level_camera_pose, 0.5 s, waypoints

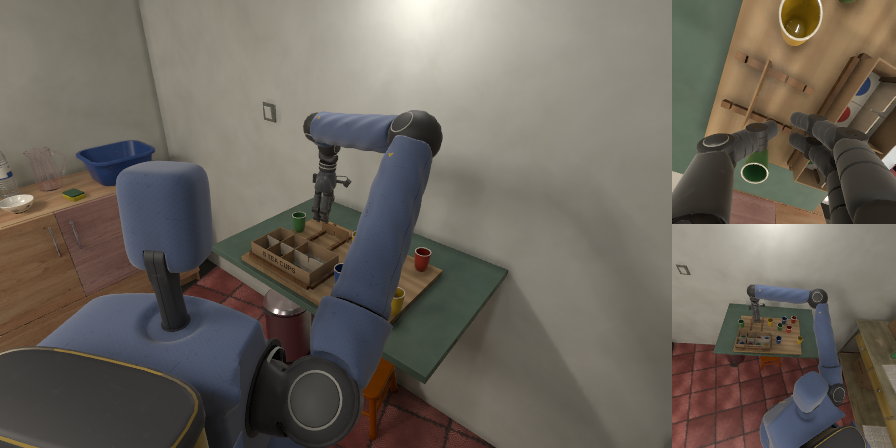R -29 668 1235, -6 100 -1, -31 -3 -95, 13, tips 0 -19 176, 15 17 178, -15 18 178. Camera 803, 1 49 87, 100 -2 0
R493667559494600499469497405013t500500500i500500500m500500500

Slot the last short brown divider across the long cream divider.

R502668570495600494436492423014t500501500
